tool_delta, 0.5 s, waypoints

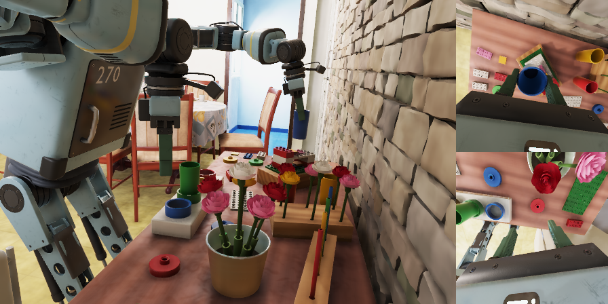R -103 178 564, 0 100 0, 15 0 -99, 64. L 252 157 1078, 25 97 -4, -22 2 -98, 51. Base. Camera 381, 1 26 96, 100 -4 0

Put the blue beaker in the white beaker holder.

R507581492499500500500 L440608478500499500495 B500500500
